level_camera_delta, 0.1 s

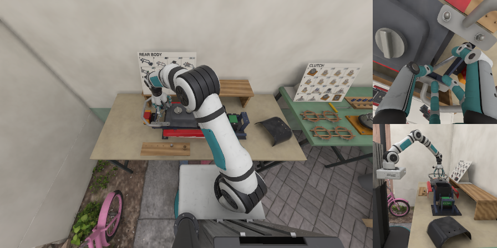R -165 679 581, 6 99 10, -89 1 45, 30, tips 0 -20 147, 64 -21 148, 15 20 147, -14 19 147, -60 -20 147. Base. Head 0 57. Camera 906, 0 84 54, 100 0 0

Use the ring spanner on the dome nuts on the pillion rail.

R500500500500500500501t500500500i497501499m500500500r500500500l500500500
